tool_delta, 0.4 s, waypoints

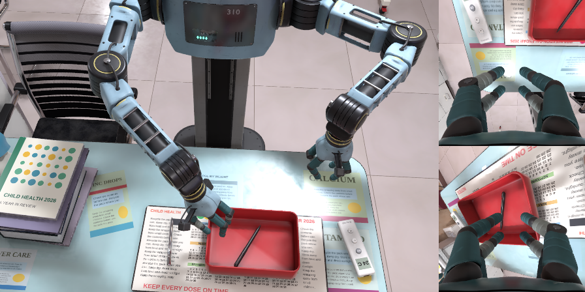R 9 995 472, 39 91 -17, -83 42 35, 28, tips 19 -22 131, 19 22 131, -19 22 131, -19 -22 131. L 285 918 592, 0 100 0, -100 0 6, 23, tips 19 20 131, 19 -19 131, -19 -19 131, -19 20 131. Camera 1111, 1 81 59, 100 -2 0

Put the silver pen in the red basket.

R532598465467491472499i500500500 L500500500500500500501t500500500i500500500m500500500r500500500
